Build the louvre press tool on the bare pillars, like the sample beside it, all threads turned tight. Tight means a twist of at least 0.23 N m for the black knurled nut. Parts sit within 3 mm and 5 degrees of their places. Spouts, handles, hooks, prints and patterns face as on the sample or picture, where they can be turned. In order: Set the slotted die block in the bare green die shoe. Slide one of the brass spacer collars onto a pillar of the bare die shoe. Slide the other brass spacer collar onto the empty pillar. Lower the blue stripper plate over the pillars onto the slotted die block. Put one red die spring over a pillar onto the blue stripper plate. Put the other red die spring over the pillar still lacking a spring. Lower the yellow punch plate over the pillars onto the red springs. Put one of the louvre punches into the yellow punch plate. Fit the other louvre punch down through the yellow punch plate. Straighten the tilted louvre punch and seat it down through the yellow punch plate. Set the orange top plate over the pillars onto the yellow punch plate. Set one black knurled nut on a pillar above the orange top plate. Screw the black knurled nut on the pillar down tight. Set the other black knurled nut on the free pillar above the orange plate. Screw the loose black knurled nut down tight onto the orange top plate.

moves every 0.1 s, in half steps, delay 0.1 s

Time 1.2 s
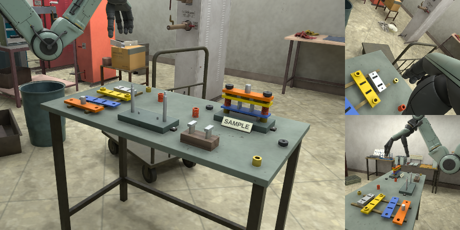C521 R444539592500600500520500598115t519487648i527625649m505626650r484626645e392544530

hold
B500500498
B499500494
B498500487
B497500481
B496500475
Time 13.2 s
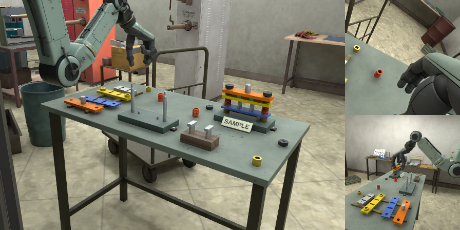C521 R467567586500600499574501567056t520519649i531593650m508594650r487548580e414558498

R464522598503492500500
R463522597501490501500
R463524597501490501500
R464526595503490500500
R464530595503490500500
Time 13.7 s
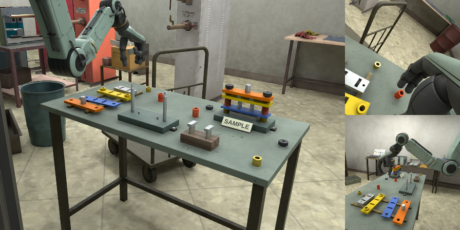C521 R456574613500600499568501573056t520519649i531593650m508594650r487548580e415554513

R465534594503492500500
R467540590503492500500
R471550580503492500500
R477556566503492500500
R486552544503494500500
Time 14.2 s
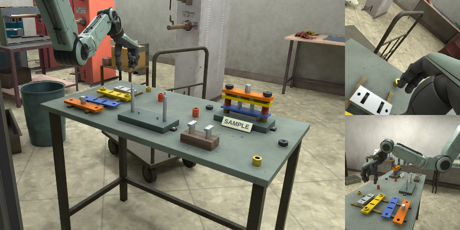C521 R445587639500600499561501579056t520519649i531593650m508594650r487548580e414548530

R497540520501496501500
R503520506
hold
hold
R501500499
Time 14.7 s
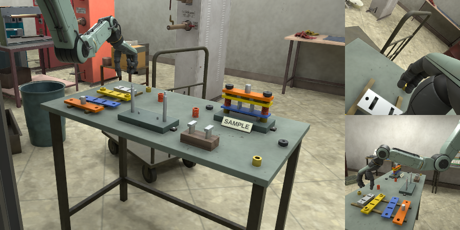C521 R444593642500600499559501580056t520519649i531593650m508594650r487548580e415547531

R501502499
R501512499e500514497
R500528500e499530499
R500540500e500540500
R501538501e500542500
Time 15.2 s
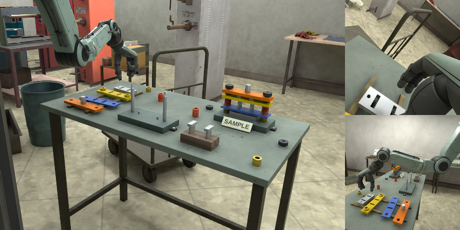C521 R444597641500600500559500580056t520519649i531593650m508594650r487548580e415550531

R500530500e500534500
R500514500e499518499
hold
hold
hold
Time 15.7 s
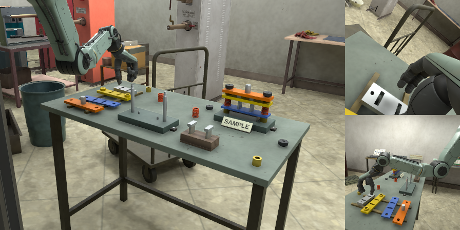C521 R444603642500600500559500580056t520519649i531593650m508594650r487548580e415557531

hold
R501516507
R501532513
R500544511501500499500
R500550506
R500540500
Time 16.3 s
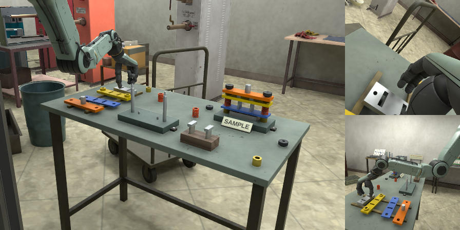C521 R445609644500600500559500580056t520519649i531593650m508594650r487548580e415556532

R500526500
R500514500
hold
hold
Rt500502500i500498500m500499500
Rt500505500i500495500m500495500
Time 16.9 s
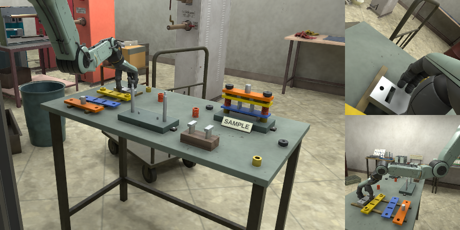C521 R445616644500600500559500580055t520519649i531593650m508594650r487548580e415556532

hold
Rt499500500i500495500m500495500
Rt500499500i500495500m500495500
Ri500495500m500495500
Ri500495500m500495500
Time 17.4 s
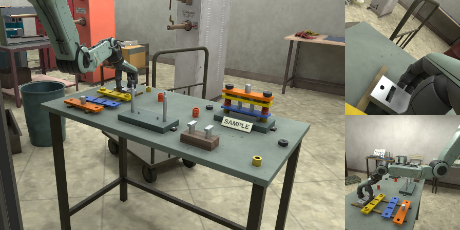C521 R445616644500600500559500580047t519521649i531587650m508587650r487548580e415556532

Ri499500500m500499500
Rt501517497i499493498m500494498r500500498
Rt503533492i498486496m500487495r500500496
Rt504544486i498480494m499481493
Ri498480494r500500496
R500496500t504543486i498478494m499480493r500500497
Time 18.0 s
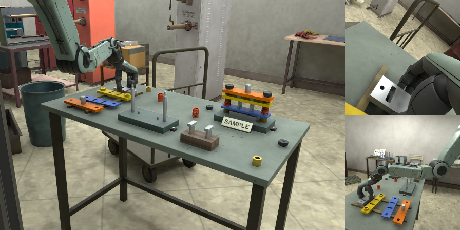C521 R445616644500600500559500580041t520523648i530584650m508584649r487549576e415557532

R500488500r500500497
R501476499r500500497
R510464490r500501497
R520458475501498501500
R533460454m499480492r500501497
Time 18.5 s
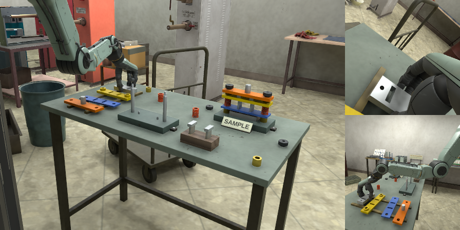C521 R445612643500600500559500580041t520524649i531583650m508584650r487549572e415557531

R545468437
R554478426
R555482419r499501498
R555484416499498499500
R554486415
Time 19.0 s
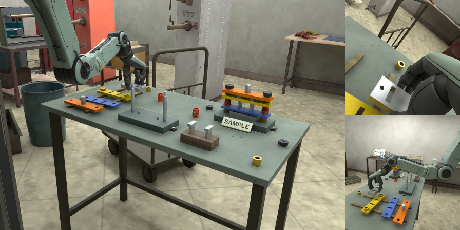C521 R458605625500600501559500581041t519524649i531583650m509584650r487550569e417563517

R551488412
R550490411500498500500
R549492412
R544492410
R542494408
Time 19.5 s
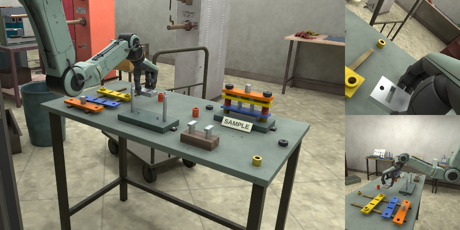C521 R473603601500600501557499582041t519524649i531583650m509584650r486551567e416567501

R537494406497498500500
R530494404
R523496403
R515500406
R505500415
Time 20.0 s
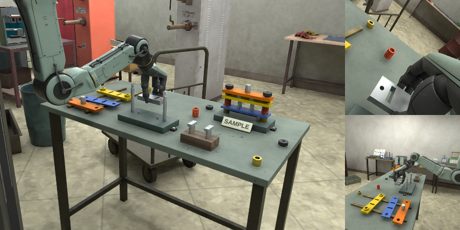C521 R482603574500600501556499583041t519524649i531583650m509584650r486551567e410569488

R493500429499498499500
R487500443
R487498460
R488498476
R492498489
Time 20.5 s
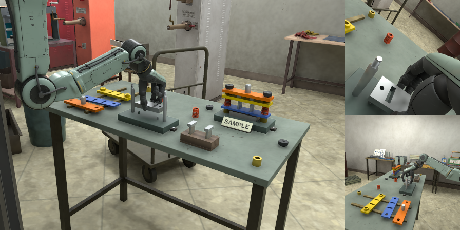C521 R481604556501600501556499583041t519524649i531583650m509584650r486551567e400569479

R497496497
hold
hold
R499504499
R499514499500502500500
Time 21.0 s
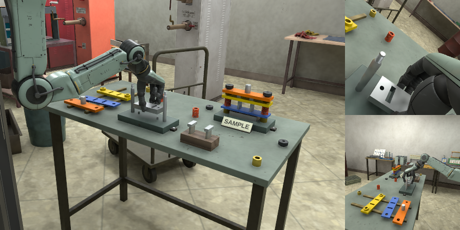C521 R480604554501600500556499583041t519524649i531583650m509584650r486551567e399569478

R499516499
R499512499
R499512499
R499512499
R499510499
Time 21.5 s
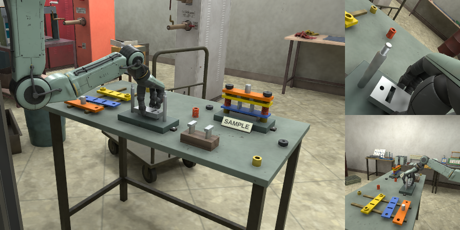C521 R480609554501600500556499583041t519524649i531583650m509584650r486551567e398569477

R500508500
R500504500
hold
hold
R500502500t502523495i499489497m499489496
Rt500499500i500499500m500499500
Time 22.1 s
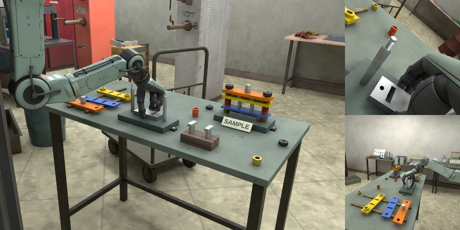C521 R480612554500600500556500583041t519523649i531583650m509584650r486551567e397569477

Ri500501500m500501500
hold
Rt500500499i500501500m500501500
Rt500499500i500501500m500501500
Rt500496500i500505500m500505500r500500501
Rt500495500i500509499m500509499r500498506
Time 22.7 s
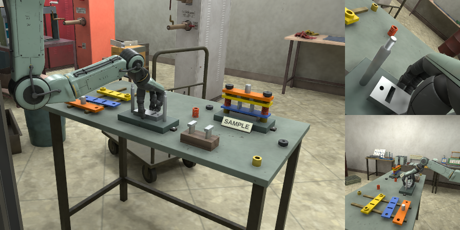C521 R480612554501600500556499583046t519520648i531585650m509586650r486551567e397569477

Rt500496500i499509499r501497508
Rt500498500i500504500m500503500r501498508
R499496499i500500501r500500506
R499484499t500500501r500500504
R500462500t500502500r500500503
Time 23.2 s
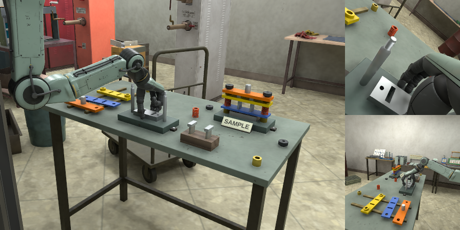C521 R480611554500600500556500583057t519517648i531594650m509593650r487548577e397569477

R501438501i500499500
R501420501t500502500
R500406500
R498420521
R496454559
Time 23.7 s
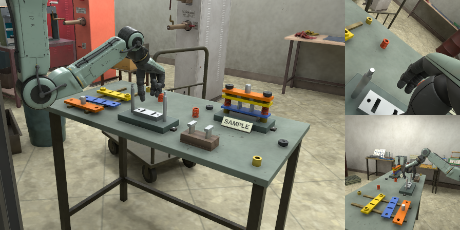C521 R479591555501600501556499583054t519520649i531592650m509593650r487548579e401569480

R495482588
R495498602
R494504603
R492506602
R492506602
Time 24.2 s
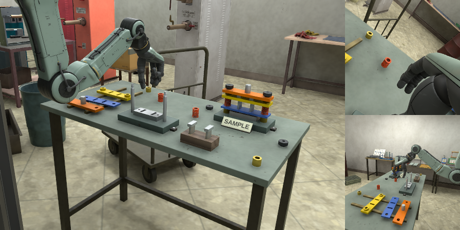C521 R478588580500600500556500583054t520520649i531592650m509593650r487548579e414569492

R492508602
R494510603
R494512603
R494512600
R494512600
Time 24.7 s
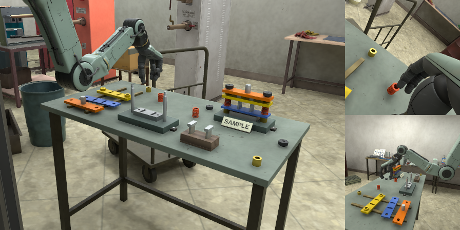C521 R476591609500600499556500583054t520520649i531592650m509593650r487548579e422565510

R494512600503498500500
R494514600
R494518600
R494520600
R495522593
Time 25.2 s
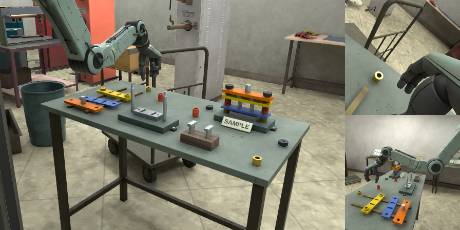C521 R473595637500600499556501583054t520520649i531592650m509593650r487548579e427556530

R497526583
R496528571
R499528548
R499524525
R500514508
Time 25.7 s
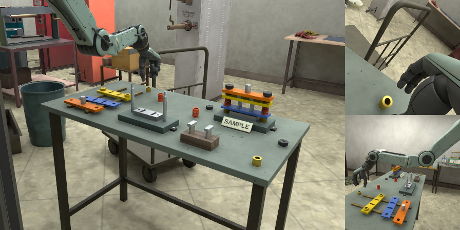C521 R472602656500600500556500583054t520520649i531592650m509593650r487548580e429543547

R501504501
hold
R501502499500500500500
hold
R501504501t500502500i500497500m500498500
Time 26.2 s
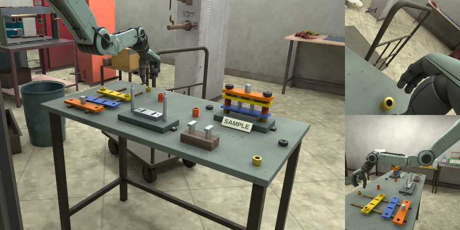C521 R472603657500600500556500583054t520520649i531592650m509593650r487548580e430542548

R503516509t500505500i500494500m500495500
R503530514
R501546513t500505500i500496500m500495500
R501550507t500505499i500497499
R500540500t500499500i500499500m499500500
